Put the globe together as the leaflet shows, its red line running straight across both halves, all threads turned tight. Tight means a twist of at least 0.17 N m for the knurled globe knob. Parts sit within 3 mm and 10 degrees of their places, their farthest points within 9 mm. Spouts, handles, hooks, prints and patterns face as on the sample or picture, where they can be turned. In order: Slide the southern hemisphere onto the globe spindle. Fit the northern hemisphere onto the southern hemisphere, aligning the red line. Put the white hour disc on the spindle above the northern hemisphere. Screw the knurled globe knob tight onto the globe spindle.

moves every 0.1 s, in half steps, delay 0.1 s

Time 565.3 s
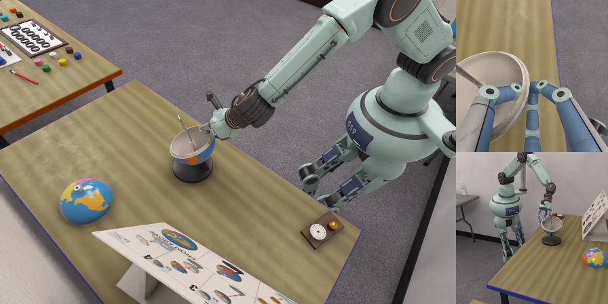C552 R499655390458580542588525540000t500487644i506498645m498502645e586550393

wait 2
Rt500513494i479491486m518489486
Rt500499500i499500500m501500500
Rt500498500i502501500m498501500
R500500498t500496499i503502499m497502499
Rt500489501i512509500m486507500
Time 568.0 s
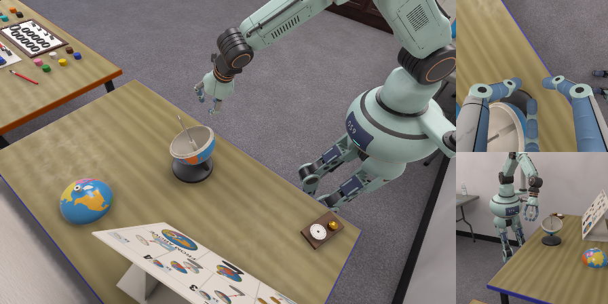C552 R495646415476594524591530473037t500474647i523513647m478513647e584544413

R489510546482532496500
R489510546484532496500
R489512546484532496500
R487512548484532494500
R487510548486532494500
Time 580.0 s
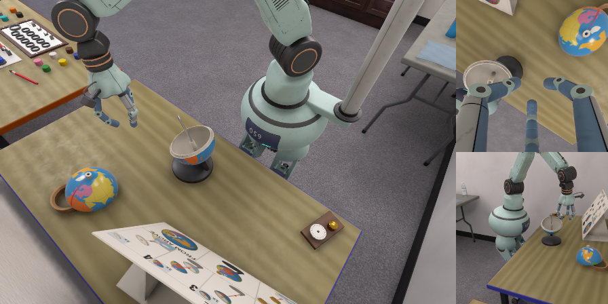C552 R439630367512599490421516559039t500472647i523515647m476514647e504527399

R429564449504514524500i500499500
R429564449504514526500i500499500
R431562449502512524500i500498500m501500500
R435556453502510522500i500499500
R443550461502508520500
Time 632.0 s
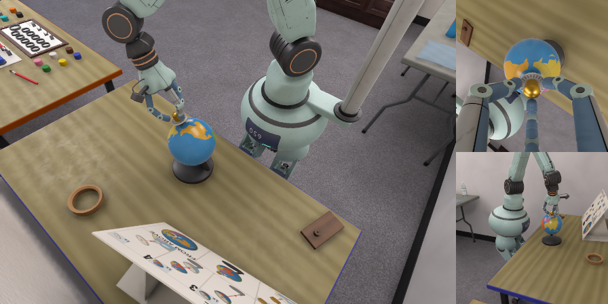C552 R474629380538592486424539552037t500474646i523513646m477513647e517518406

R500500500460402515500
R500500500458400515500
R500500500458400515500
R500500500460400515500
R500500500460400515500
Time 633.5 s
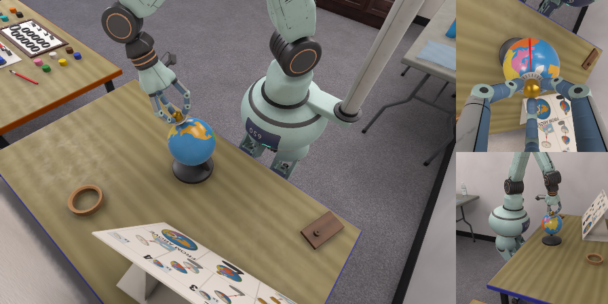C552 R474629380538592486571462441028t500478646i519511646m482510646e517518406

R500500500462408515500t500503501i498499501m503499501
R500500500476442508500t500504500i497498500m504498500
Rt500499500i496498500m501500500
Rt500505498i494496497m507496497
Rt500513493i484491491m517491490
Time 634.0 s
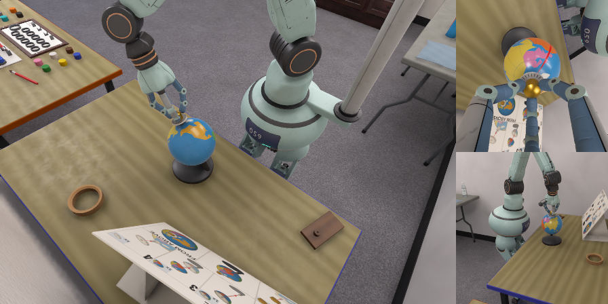C552 R474629380538592486590460484024t500480647i517510647m483510647e517518406

R500502500504510498500t500516492i482490489m520489488
R500504500510524496500t500515493m519490489
R502504500522550492500t500514494m518489490
R502504500532574489500i482489490m518488489
R502504500536586487500t500516492i479488488m521487487
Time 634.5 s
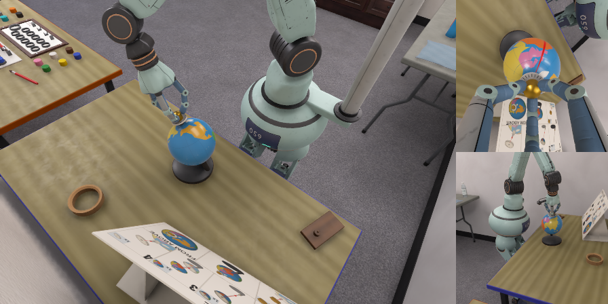C552 R474629380538592486580460456021t500482646i516509646m485509646e516518406

R502504500536590487500t500518491i477487486m523485485
R502504500536592485500t500519490i476486485m524485484
R502504500536590485500i476486484
R502504500538590485500
R502504498534584487500
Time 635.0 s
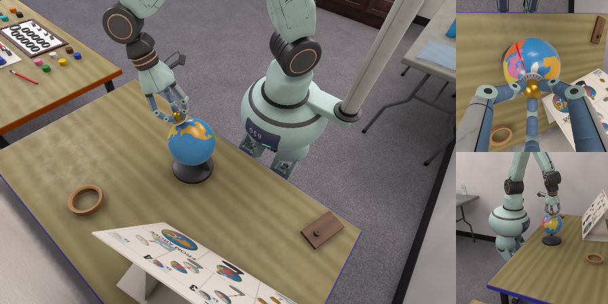C552 R474629380538592486506483402021t500482645i516509645m485509646e516518406

R502504498522552492500
R502504500508520496500
hold
hold
R502504498518542494500
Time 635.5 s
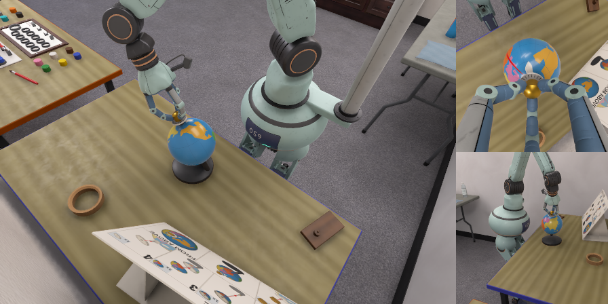C552 R474629380538592486482493402021t500482645i516509645m485509646e516518406

R502504498534584487500
R502504500540600485500
R502504498542600485500
R502504498542600483500i475487484m523484484
R502504498538596485500
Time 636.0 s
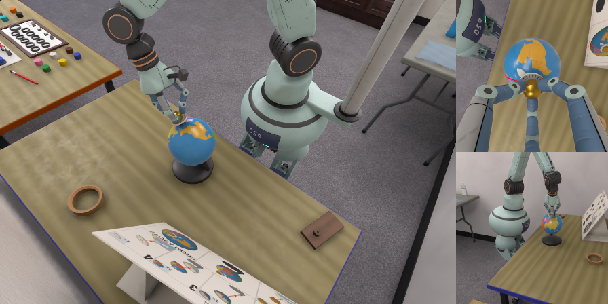C552 R474629380538592487416528454021t500482646i516509645m485509646e516518406

R502504498524562492500
hold
Ri475488485m522482484
hold
R502504498502504500500
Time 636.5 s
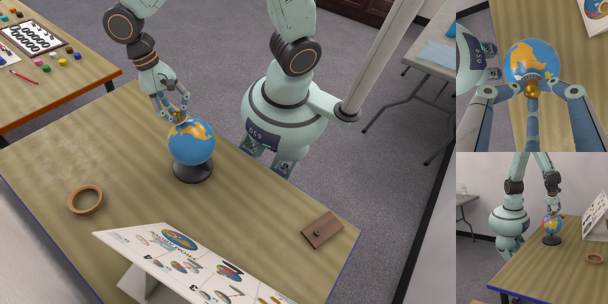C552 R474629381538592486408535480021t500482646i517508645m485510645e516518406

R502504498508520496500
R502504498514536494500
R502504498518542494500
R502504498518540494500
R502504498510526496500i474490484m521481484
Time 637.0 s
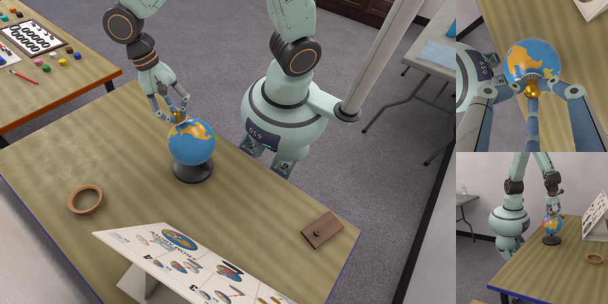C552 R474629381538592486409539511021t500482646i517508645m486510645e516518406

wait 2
R500502498t500515493i480492489m516485489
R498500498t500505498i492497497m506494497
R500498498t500499500i501500500m499500500
Rt500497500i502502500m497501500
R500500498t500495500i504503500m496502500
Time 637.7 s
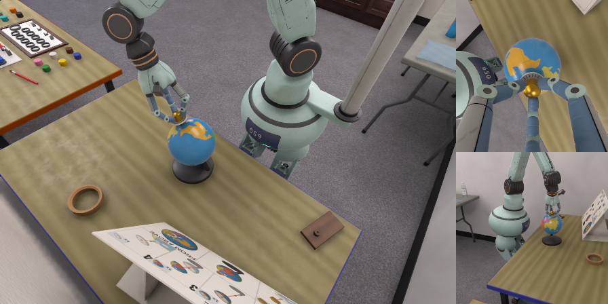C552 R474629381538591486410540515025t500480646i520508646m484512646e516518406

Rt500493500i505505500m493502500
Ri504504500m492502500
Ri502503501m495501501
hold
hold
hold
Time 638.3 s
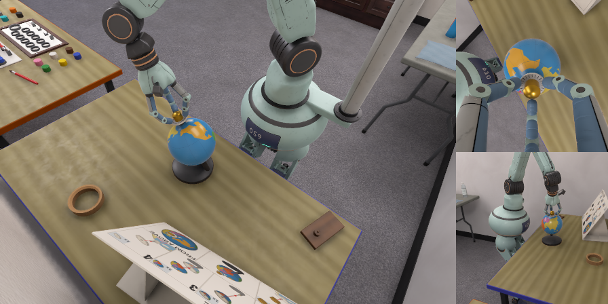C552 R474629380538591486410540516039t500473646i524513647m476514647e516518406

R492482502t500494501i505503500m494503500
R482460506t500482501i516509500m484509500
R468442513498500492500t500480501i518511500m482510500
R458434517496500484500t500485500
R448440519494500480500
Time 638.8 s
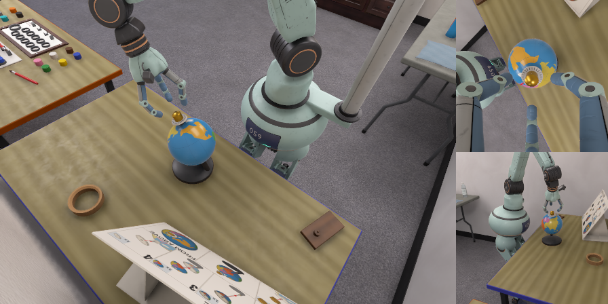C552 R468617383543589484412545515076t500454647i540523647m460523647e515518408

R448452519492500478500
R458466517494500482500
R470478510496500488500
R486488504
hold
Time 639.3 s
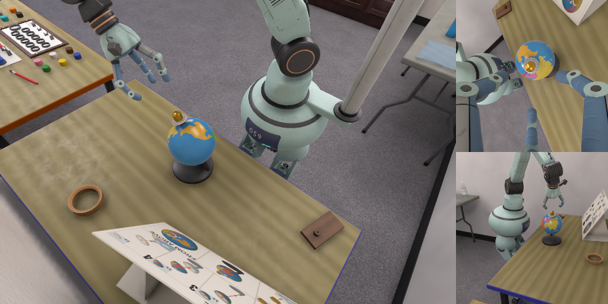C552 R458608386554582480419557512082t500451647i542524647m458524647e504524409

hold
hold
hold
hold
hold
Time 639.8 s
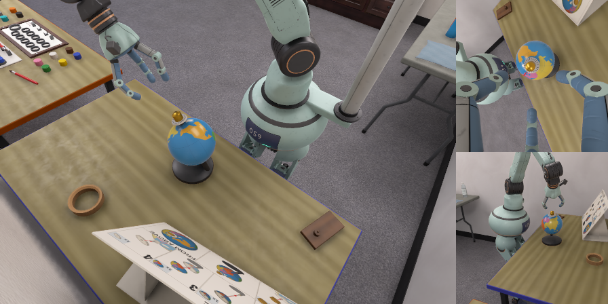C552 R459608386554582480419557512082t500451647i542524647m458524647e504524409

hold
hold
hold
hold
hold
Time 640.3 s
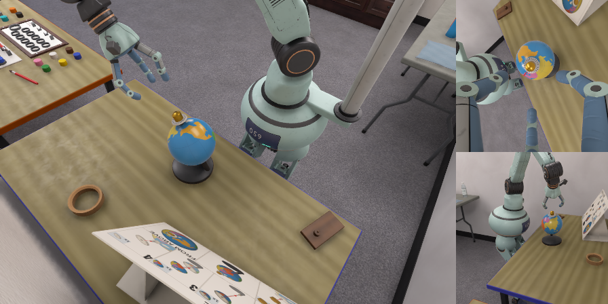C552 R459608386554582480419557512082t500451647i542524647m458524647e504524409

done
